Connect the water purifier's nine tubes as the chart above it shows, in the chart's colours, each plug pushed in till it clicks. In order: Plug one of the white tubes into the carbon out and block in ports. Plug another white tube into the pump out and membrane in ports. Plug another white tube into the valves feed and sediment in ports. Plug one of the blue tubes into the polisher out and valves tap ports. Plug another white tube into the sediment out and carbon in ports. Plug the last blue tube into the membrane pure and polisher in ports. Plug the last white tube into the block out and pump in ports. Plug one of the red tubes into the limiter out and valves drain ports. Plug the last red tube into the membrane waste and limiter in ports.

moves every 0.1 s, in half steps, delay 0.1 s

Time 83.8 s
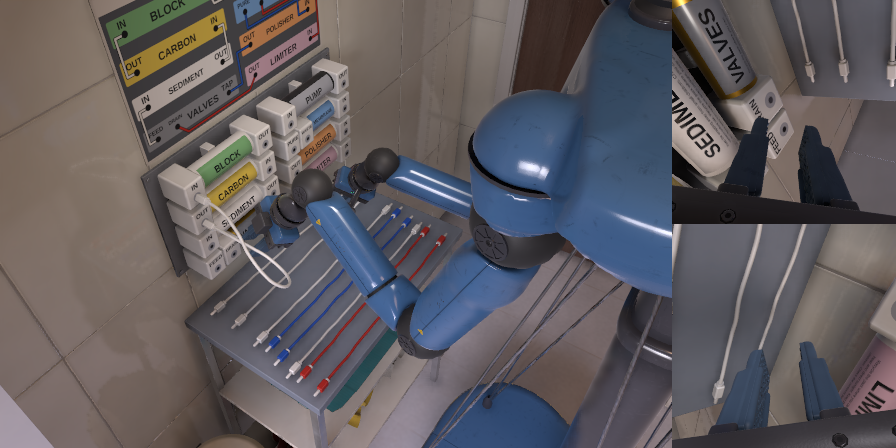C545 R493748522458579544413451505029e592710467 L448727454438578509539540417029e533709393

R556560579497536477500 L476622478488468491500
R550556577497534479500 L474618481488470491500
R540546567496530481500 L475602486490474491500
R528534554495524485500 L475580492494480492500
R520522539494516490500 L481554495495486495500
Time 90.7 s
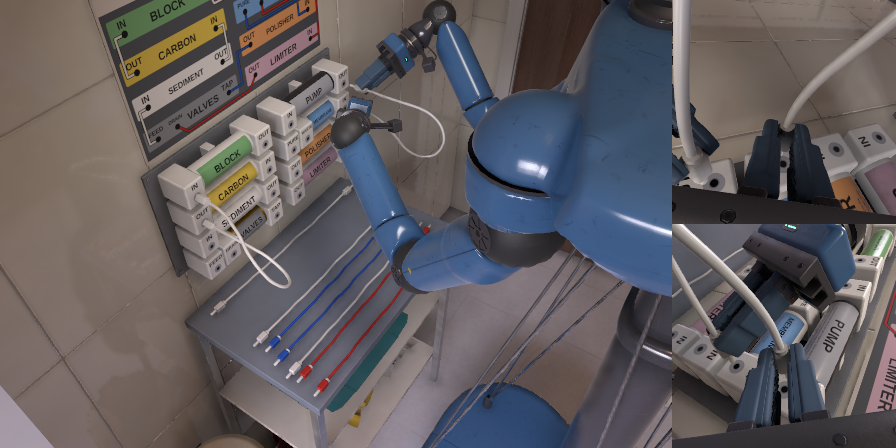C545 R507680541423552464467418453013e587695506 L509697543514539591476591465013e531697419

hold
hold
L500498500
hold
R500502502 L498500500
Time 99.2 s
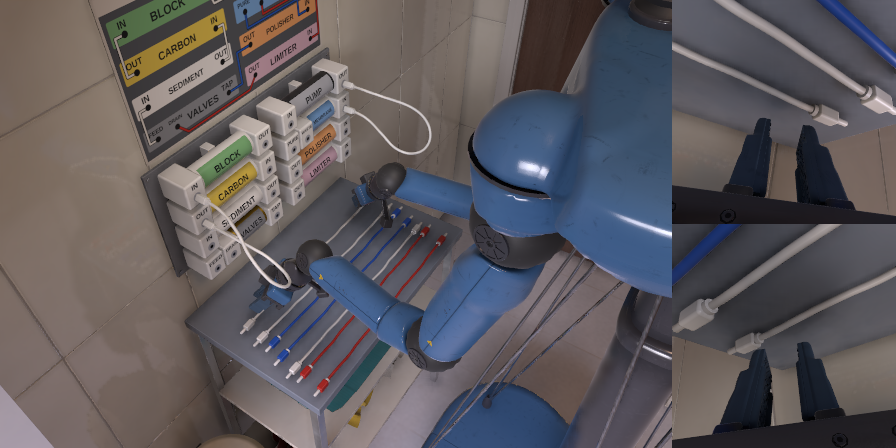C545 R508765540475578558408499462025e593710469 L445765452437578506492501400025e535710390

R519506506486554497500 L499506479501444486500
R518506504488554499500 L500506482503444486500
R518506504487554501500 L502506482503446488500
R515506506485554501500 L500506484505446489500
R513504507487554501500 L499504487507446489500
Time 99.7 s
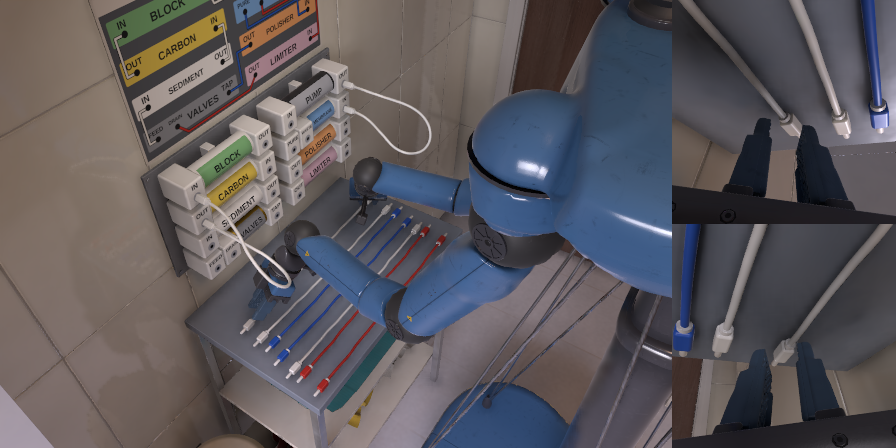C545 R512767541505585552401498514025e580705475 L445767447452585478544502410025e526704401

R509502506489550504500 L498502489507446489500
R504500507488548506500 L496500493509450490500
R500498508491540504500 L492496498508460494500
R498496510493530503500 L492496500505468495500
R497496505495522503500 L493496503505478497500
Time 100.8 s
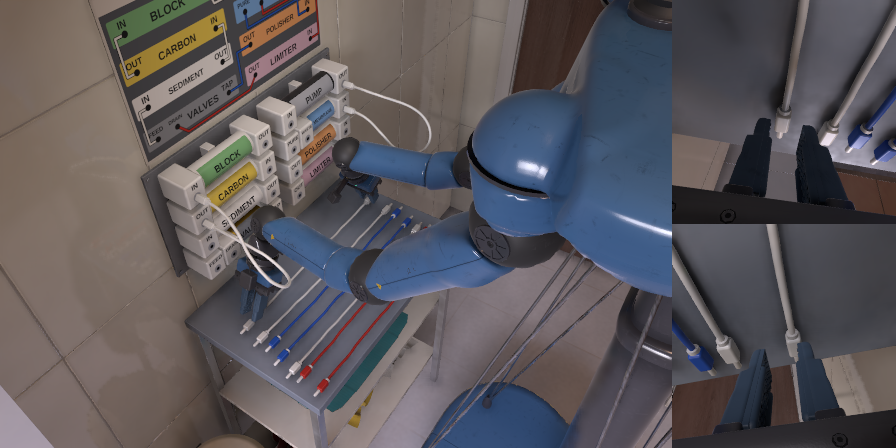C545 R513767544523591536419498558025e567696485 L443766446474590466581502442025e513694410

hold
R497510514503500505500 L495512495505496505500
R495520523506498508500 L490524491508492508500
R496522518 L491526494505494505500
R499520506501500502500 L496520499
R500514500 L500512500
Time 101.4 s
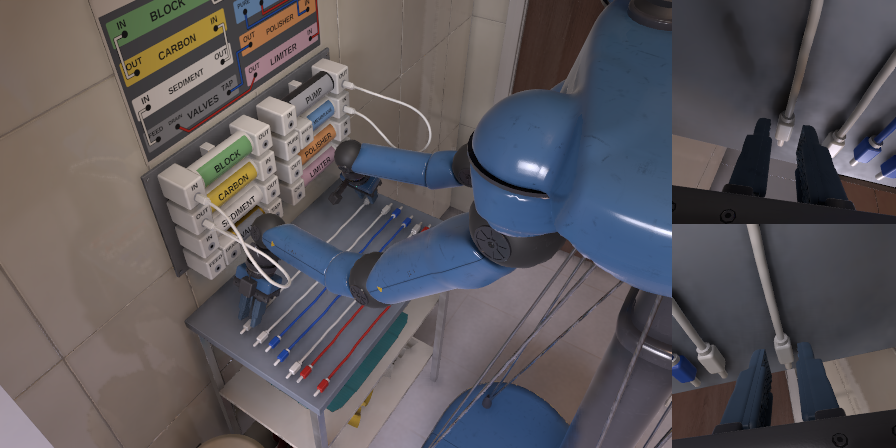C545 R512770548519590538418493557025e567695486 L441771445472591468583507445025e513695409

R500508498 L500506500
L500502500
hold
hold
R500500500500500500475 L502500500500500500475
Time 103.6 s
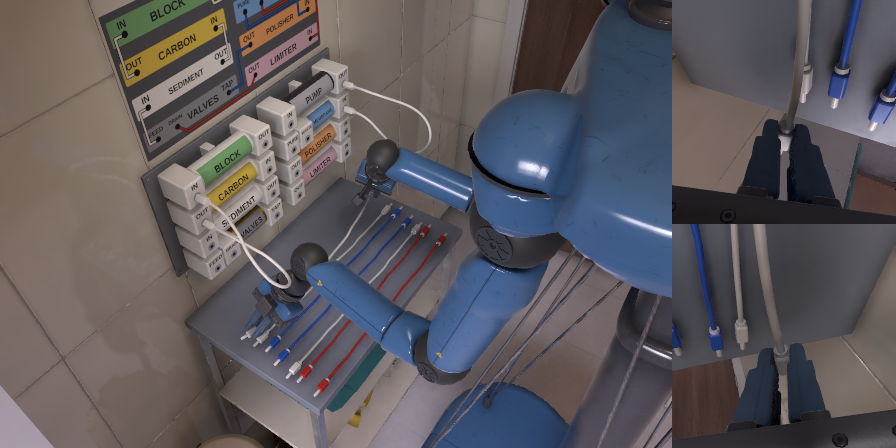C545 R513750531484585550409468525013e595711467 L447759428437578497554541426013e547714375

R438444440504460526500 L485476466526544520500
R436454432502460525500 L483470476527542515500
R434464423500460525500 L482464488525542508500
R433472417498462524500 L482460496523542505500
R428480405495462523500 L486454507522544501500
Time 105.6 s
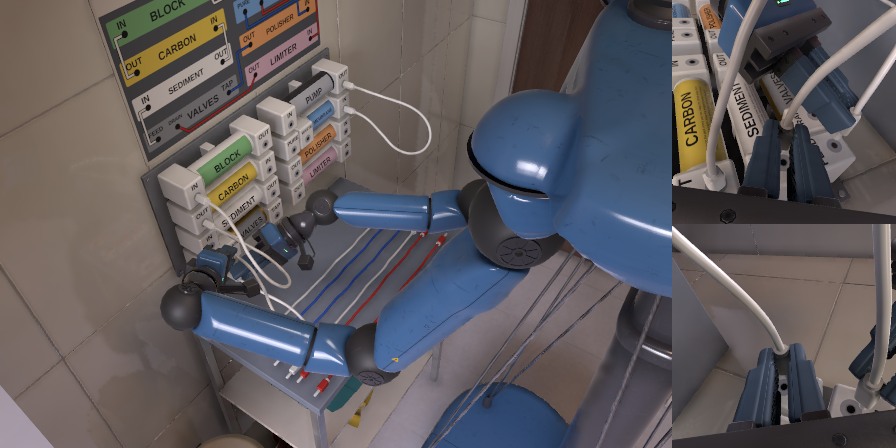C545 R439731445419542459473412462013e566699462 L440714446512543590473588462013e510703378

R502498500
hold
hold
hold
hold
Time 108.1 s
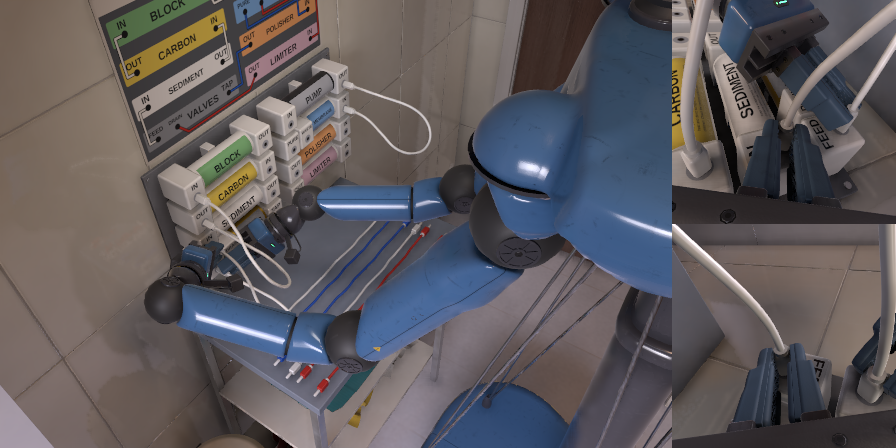C545 R432733450420543459473412462013e558693465 L432716450513543589473588462013e503698381

L498500501
hold
L500500500500500500500
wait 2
R497500503502502500510 L500500500500500500510
R497500503502502500506
hold
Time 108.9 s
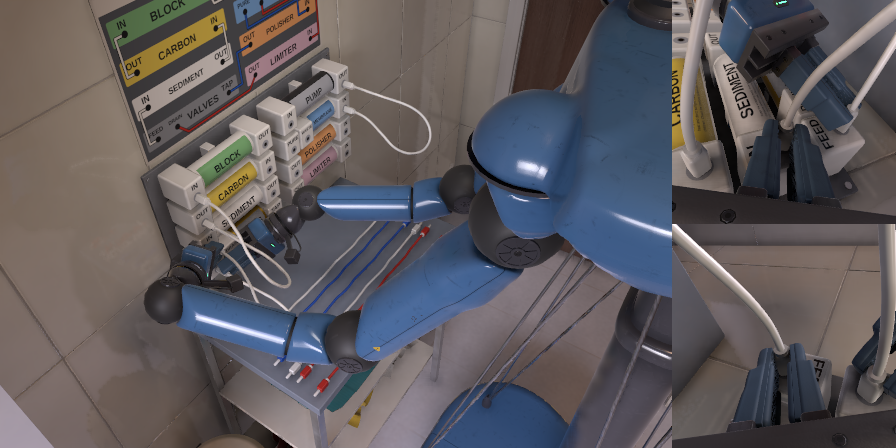C545 R432733450419543459473412461013e558693465 L432716450513543589473588462013e503698381

hold
hold
hold
R503498503 L499498496
R522490511 L495488476500498500500
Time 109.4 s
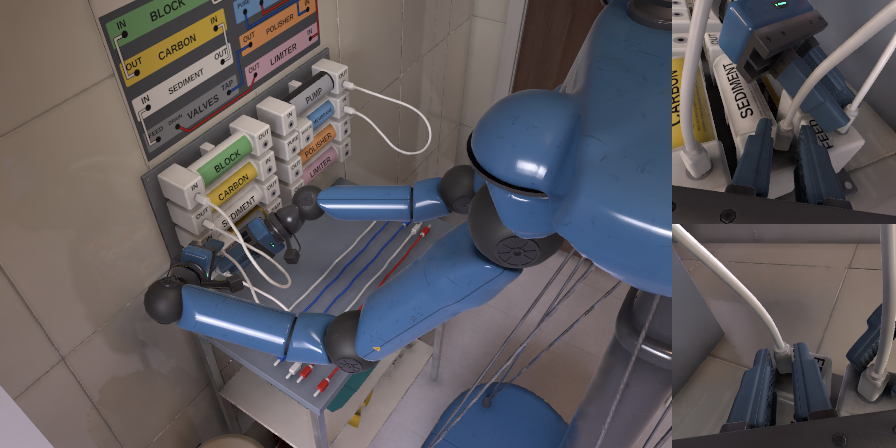C545 R432733451419543460473412461019e558694465 L432716450513543589473588462023e503699381

R546484523500502500500 L497480450498496501500
R572488542507512496500 L521486419488488506500
R591498560513524489500 L548496398479480510500
R593512569516532485500 L568510395473474512500
R584526573519538482500 L579522399468470513500
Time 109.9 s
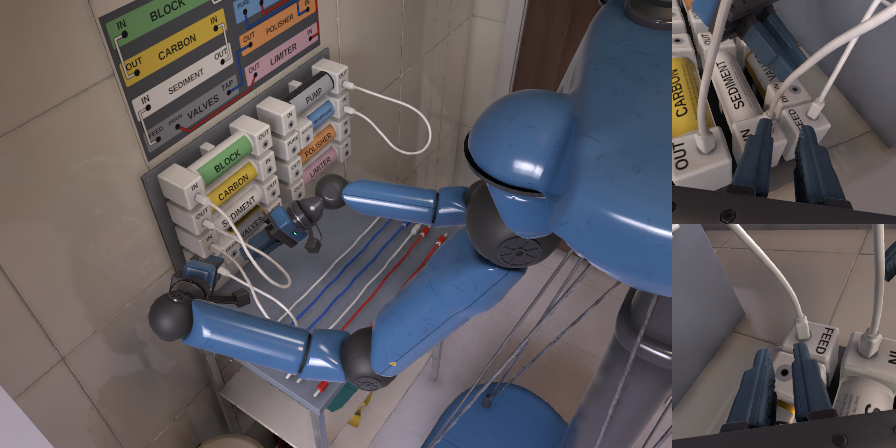C545 R449731462418550473463416460019e579706464 L438713430500553585473582449023e518707373

R580534578517542479500 L587530407463466510500
R580538580516544477500 L591530419461464507500
R581540583517544473500 L595528436460462503500
R585540584515546471500 L598526457459460501500
R587542584511548470500 L596528485461458499500
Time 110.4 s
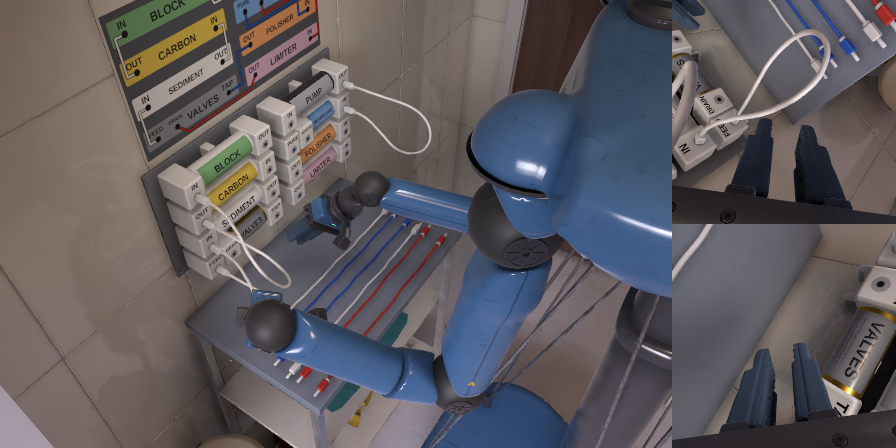C545 R472741484428568513432434469019e593711462 L463721408470578556492556417023e554714370

R586542582509548469500 L586532510466458498500
R581540574507544469500 L565540530470458497500
R577538567503542470500 L543546543476460498500
R577540567501542469500 L518560554477458501500
R584542573499544467500 L497576559475452500500
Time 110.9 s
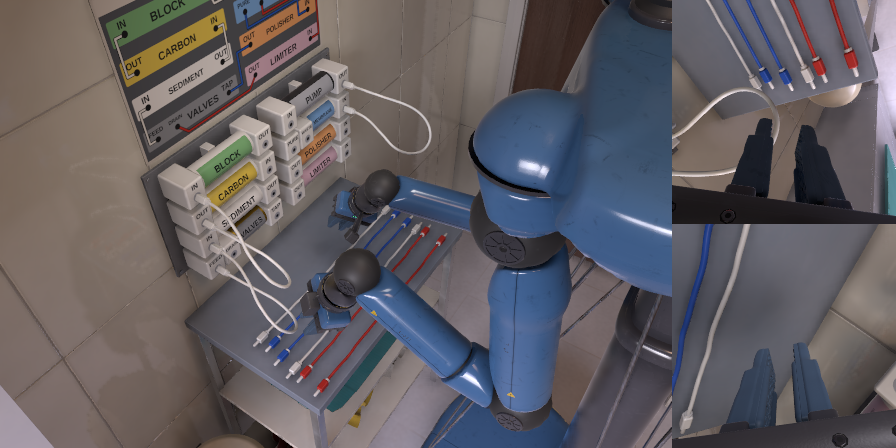C545 R495751504461582542409458500019e595711463 L481732414457589515528529409023e563713361

R588542574496546466500 L474584560476450498500
R588540572493548468500 L454588555476452498500
R582538564490544471500 L440584546478456499500
R573532556489540475500 L434576538480458497500
R563526546490534479500 L438562529484466496500
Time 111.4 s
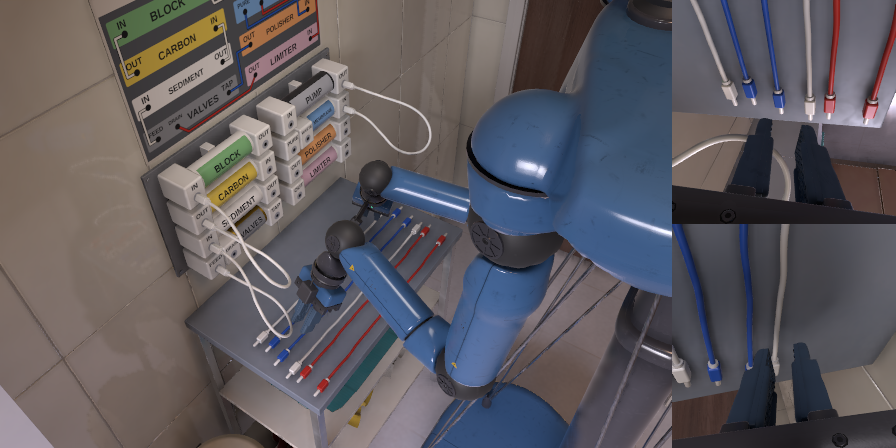C545 R518762523505590544410485540019e589709469 L470755429460588474567509426023e541712384

R551520539492526482500 L446550522489474495500
R537514527493518486500 L459536515491480496500
R523508516494512492500 L473522508495486497500
R513504507497508497500 L486512505
L496504501500498500500
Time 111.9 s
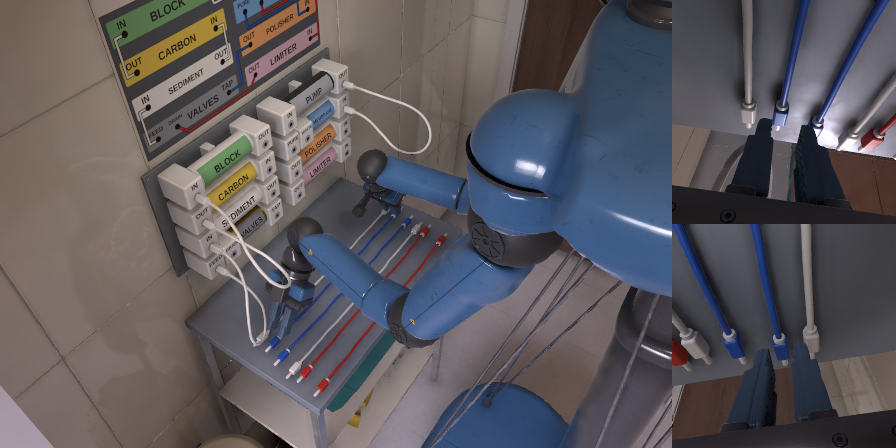C545 R528767532524591534418500558019e585707474 L458766434470586458581500441023e528706398

hold
hold
hold
hold
hold
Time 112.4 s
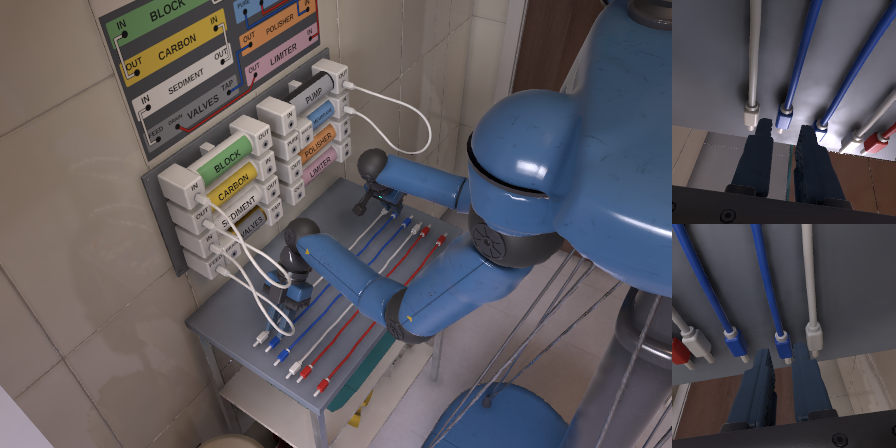C545 R529767532525591534419500559019e585707474 L458766434470586458581500442023e528706398

hold
hold
hold
hold
R506512508 L497512495
R511524513 L496524491500502500500
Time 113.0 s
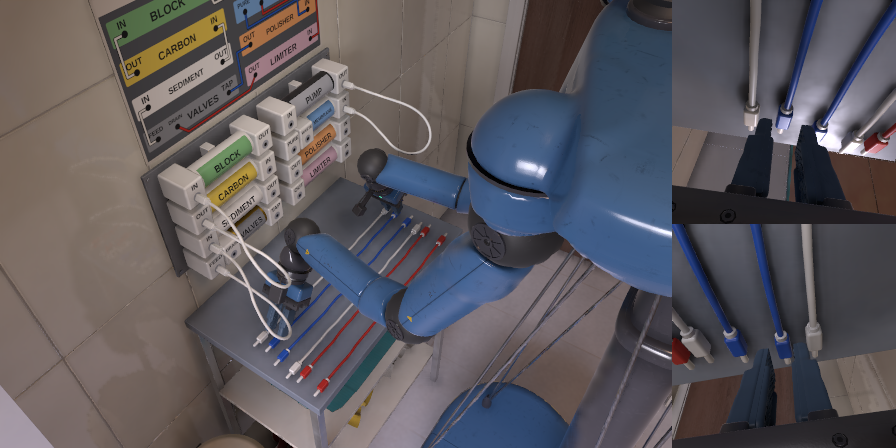C545 R529767532524591534419500559019e585707474 L458767434470586458581500442023e528706398

R508526510500498498500 L496526493
R501522502 L499522498
R500514500 L500514500502500500500
R500506500 L500506500
L500502500
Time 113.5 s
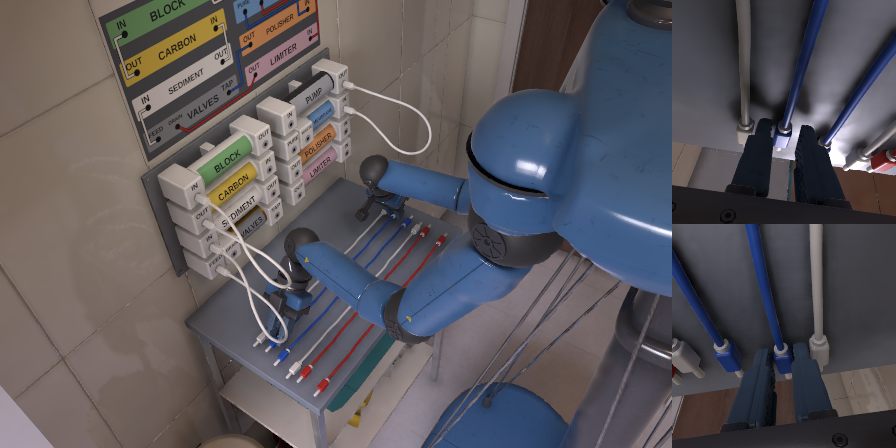C545 R530773534525590535418501558019e585707475 L457772432469586458581500441023e528706398

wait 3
R500500500500500500481 L500498500500500500477
hold
hold
L500500500
hold
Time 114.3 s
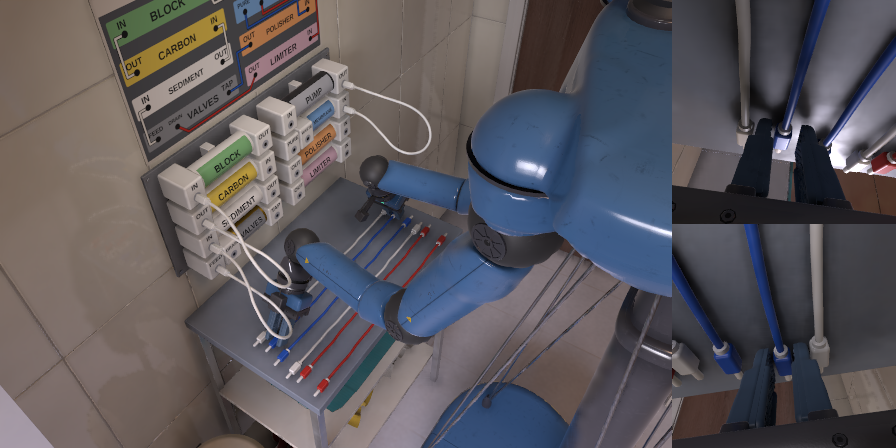C545 R530773534525590535418500558014e585707475 L457772432469586459581500441020e527706398

hold
R500494500 L500496500
R500474502 L500474502500502500500
R499450504502494499500 L496448509502508500500
R491424514508478494500 L485422529503524505500
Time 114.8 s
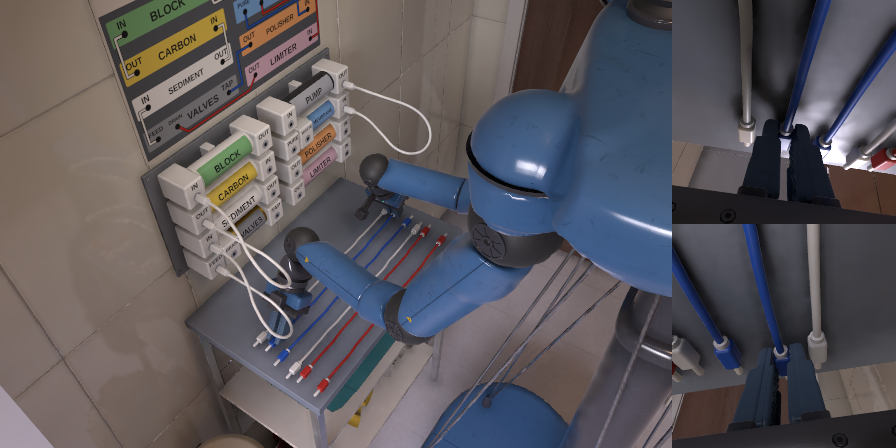C545 R530769534525590535418500557013e585707474 L457769433469586460580501440013e528706397

R480410522512462491500 L476402550506542512500
R468414515514454491500 L475406556507550512500
R455426500512450493500 L481422553510554511500
R442434476509446498500 L496442552510556509500
R434440456503446503500 L512458554512556509500
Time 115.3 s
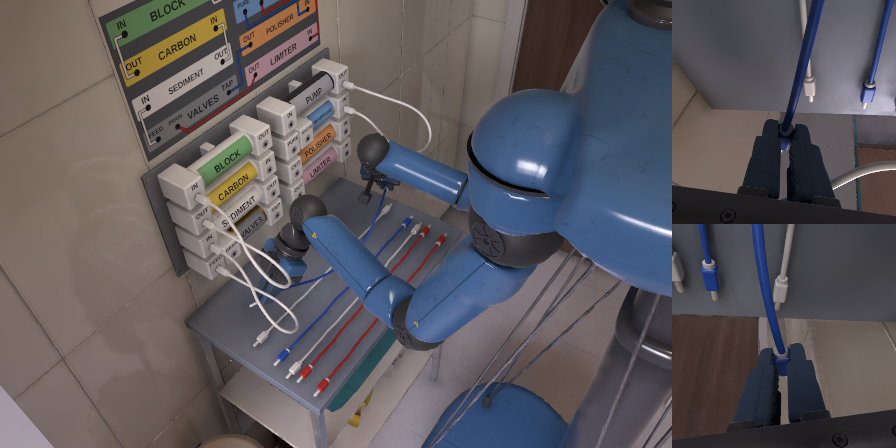C545 R523749537515585551403502526013e586708472 L452747445450585480552511415013e532708395

R431444443499444504500 L527472553513554505500
R431446437495444505500 L534478555514554503500
R435444436493444504500 L538480558514554501500
R439442436491444504500 L538484556513554499500
R441442437489444502500 L538486556513554497500
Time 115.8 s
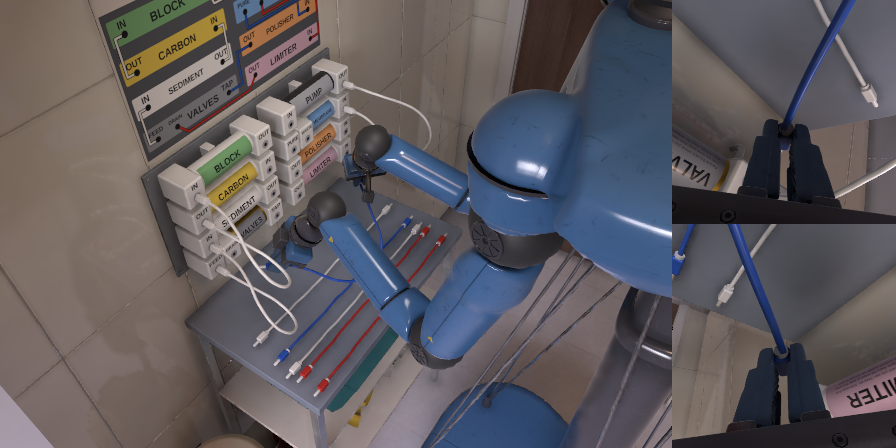C545 R503731519481586548405497468013e585708468 L460738462447582522496524403013e539711388

R440444439489444502500 L540484559514552495500
R440450439490446500500 L539482561512550494500
R440460441490450498500 L535482562510546494500
R443470452490460498500 L521482560508538494500
R446480467492468498500 L508482555505530495500
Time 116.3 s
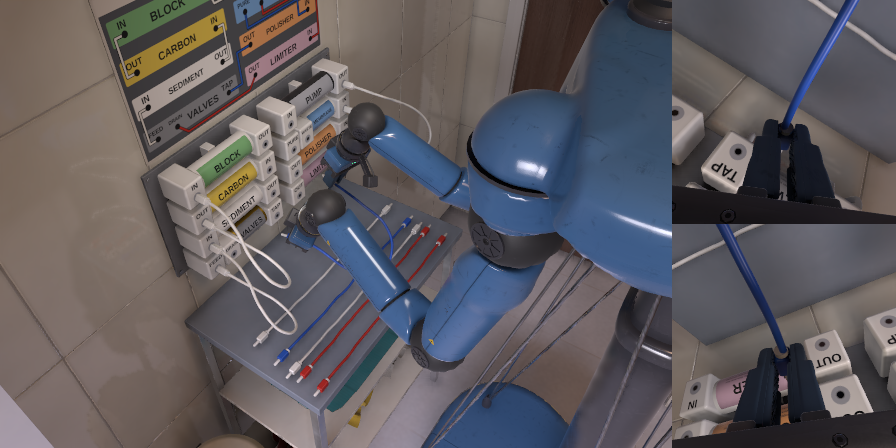C545 R486718503463589525433493426013e574703469 L470734479468580551455535418013e536710390

R458490488496480499500 L496488542503518497500
R473496502 L488494524500508498500
R488498506 L491498510
R498498501500500500500
hold
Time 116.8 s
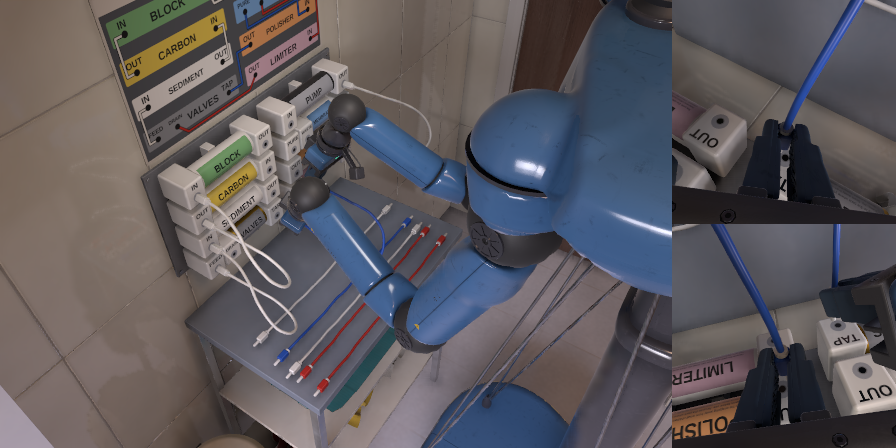C545 R478716500461590518442491419013e569700471 L469732487477580556446537425013e532708395

hold
hold
hold
R499500512 L488502497
R496500524501500502500 L478506497502500500500
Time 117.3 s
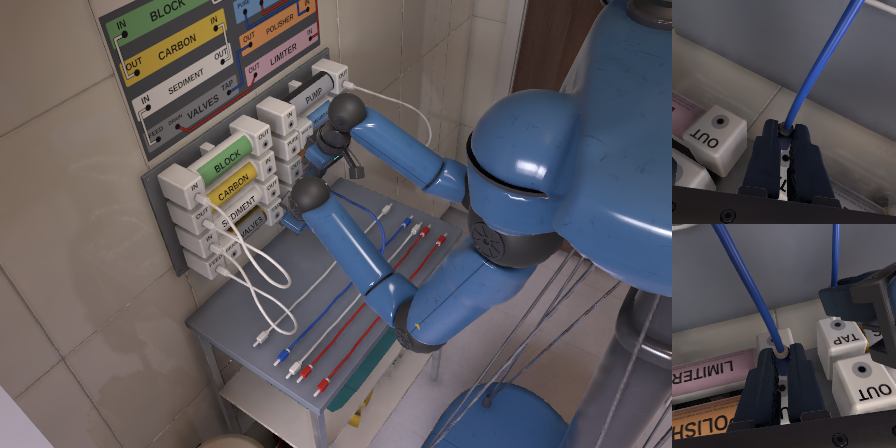C545 R478716501461590518442491419013e569700471 L469732487477580556446537424013e531708395

R491500522 L477504503
R484500517 L479500510
R480498514 L478498513
R478500515 L478498515
R471498520 L471498520
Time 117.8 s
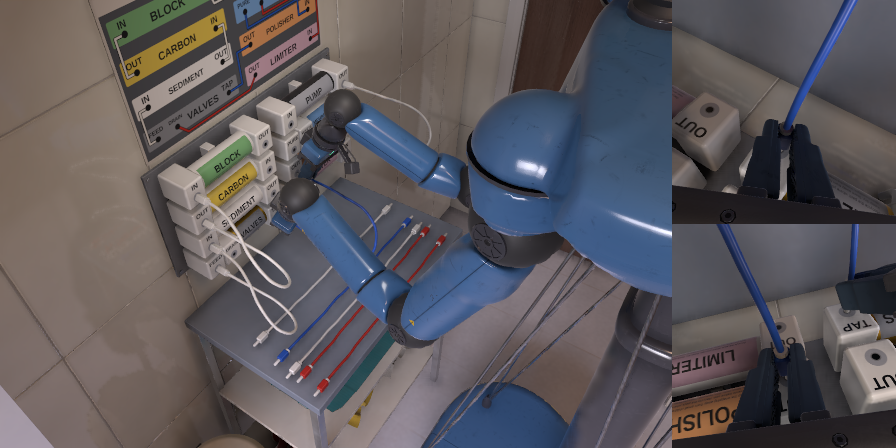C545 R475716506461590518442492419013e566698474 L463732488477579556446538425013e527706398

R465498525 L464500524
R468498523 L466500523
R476500515 L474500516
R488500507 L486500509
R498500500 L496500501
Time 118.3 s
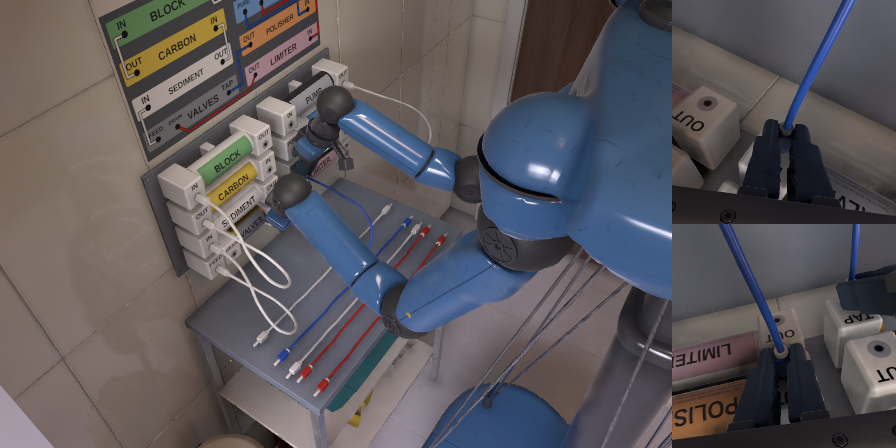C545 R473716507462591518442492419013e564696475 L461732489479580556446538425013e525705400

R500498500 L498500501
hold
R498498501 L495500503
hold
hold
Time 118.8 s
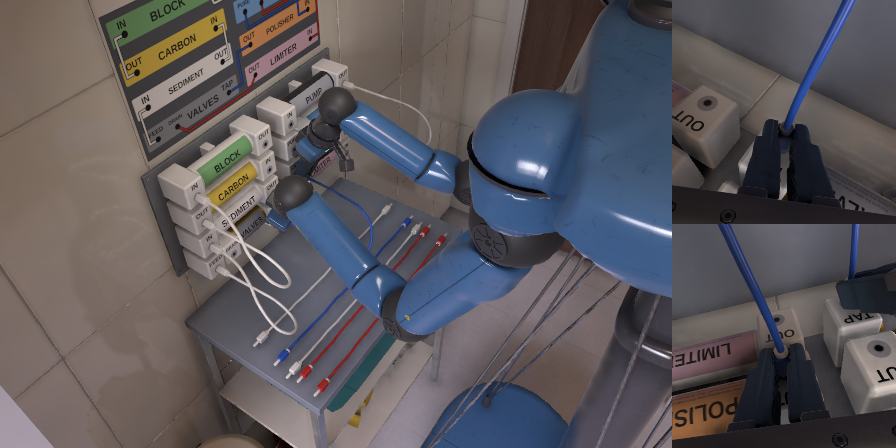C545 R473716507461590518442491419013e565697474 L461733489477579556446538425013e526705399

L498500500500500500500 B500500500
hold
hold
hold
L500500500500500500500
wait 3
R498498501500500500512 L500500500500500500512
hold
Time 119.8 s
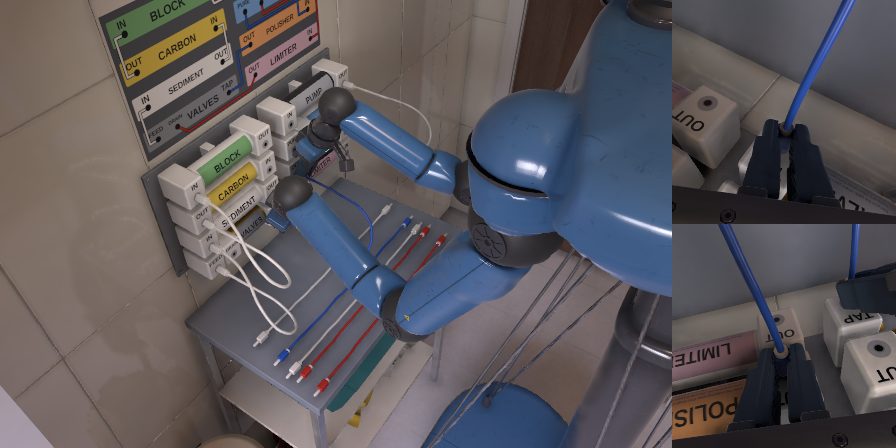C545 R473716507461590518442491419013e565697474 L461733489478579557446538425013e526705399

R498498501501500502500
hold
hold
hold
hold
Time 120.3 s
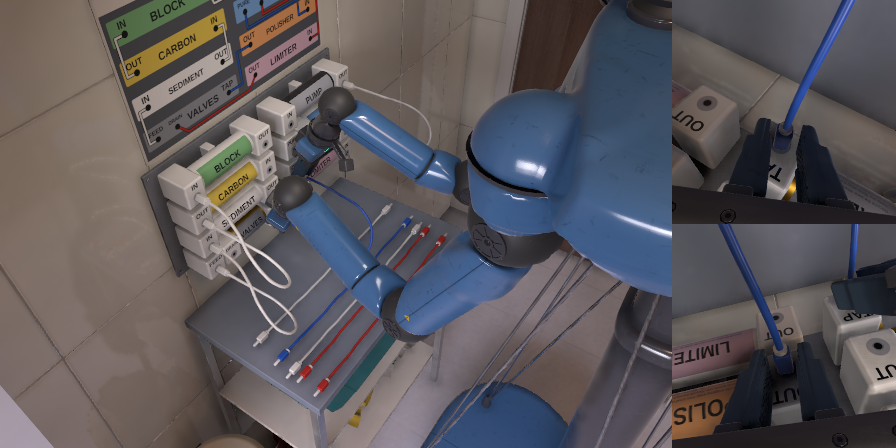C545 R473716507460590519442491419025e565697474 L461733489478579556446538425025e526705399

R507488497 L502486492500498502500
R518466492 L505468479
R548472499500512500500 L505468454498486501500
R584500518500532500500 L496486427493466503500
R603538532498544500500 L488512419489454504500
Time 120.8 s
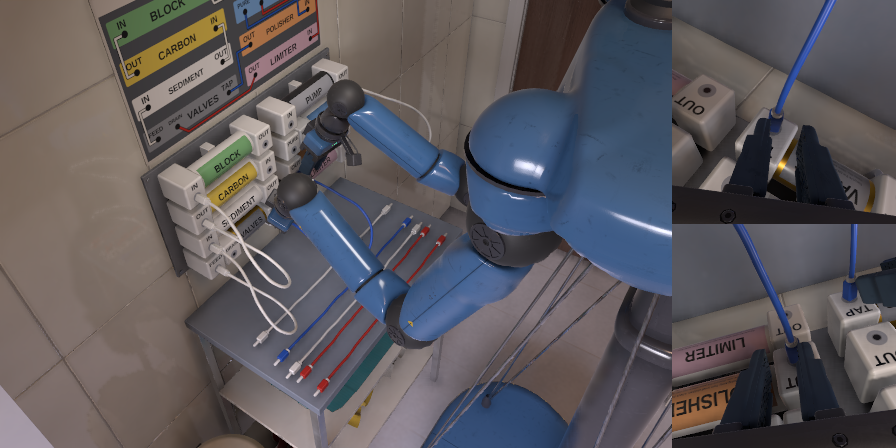C545 R483712508462590523434491426025e570701473 L461728479470580551455535418025e530708394

R602570540498548500500 L483536424487450503500
R595590543498550500500 L477550431487448501500
R588596543500552500500 L474558434488446499500
R585596542500552498500 L474560434486446497500
R582594544499552498500 L477562431486444497500
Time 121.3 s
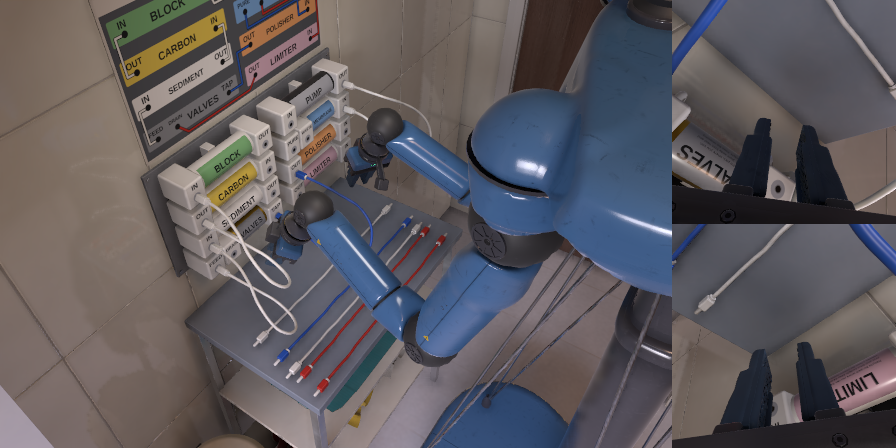C545 R509735520477590537407490465025e591710468 L455741460452585521501524403025e535710390

R572586545500554498500 L477560433486444497500
R557576544501556496500 L480560436487446495500
R538566538499558496500 L483556441489448495500
R521558532499558494500 L488550448489448495500
R509550525500556492500 L493544459487450495500
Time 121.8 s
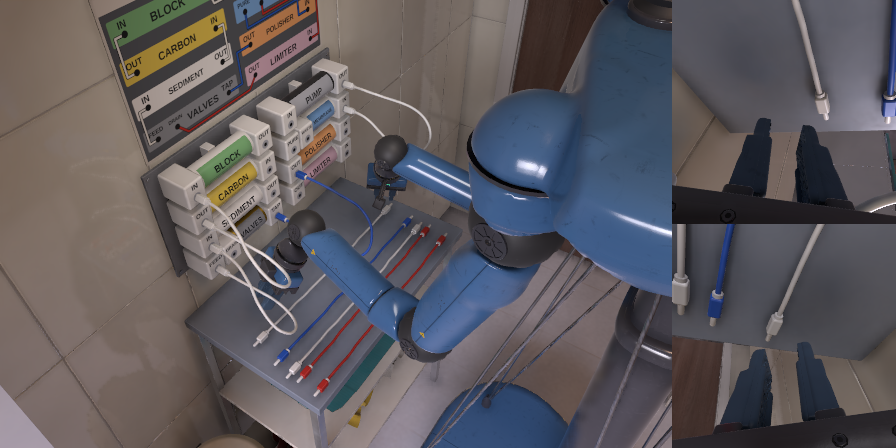C545 R523756531502591542402494519025e592710470 L450757443454587485550512415025e532709393

R502544519499552494500 L499540471487452495500
R499538514499544496500 L504532482487456495500
R499528512499536496500 L506524491489464495500
R498520508499528496500 L505518495492474498500
R499512504499518498500 L505512497494484499500
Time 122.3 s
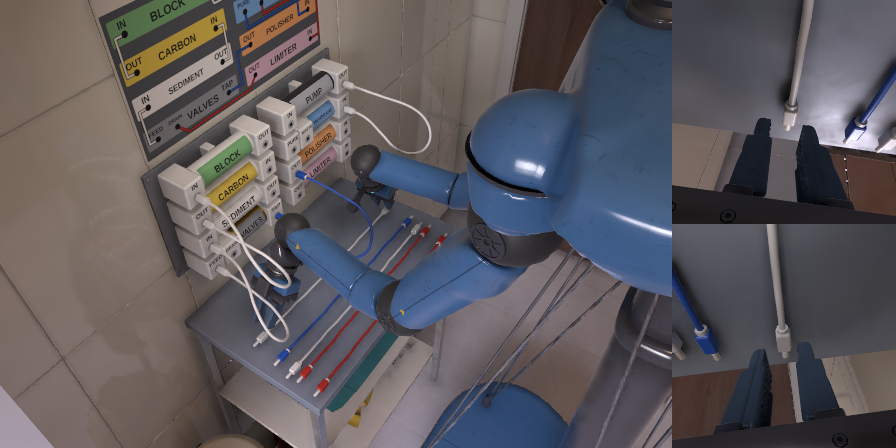C545 R523766535523590536417499555025e579705477 L451765438467586461579502438025e523703402

R500506500498508500500 L503504497497492497500
L500500498
hold
R500498500500500500500
hold
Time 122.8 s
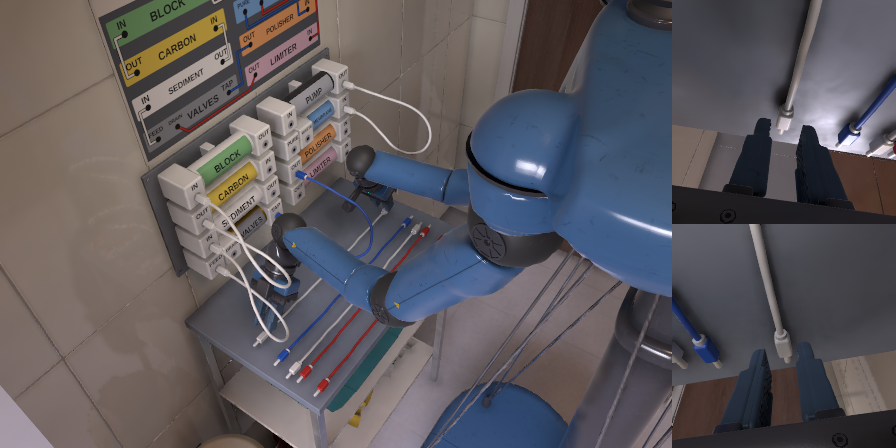C545 R522767535525591534419500558025e578704478 L451766438470586458581500441025e522702404

R503508503 L499508498
R508520508500502500500 L494520492
R508524508 L492524490502500500500
R503522505 L495524495
R500518500 L500518500
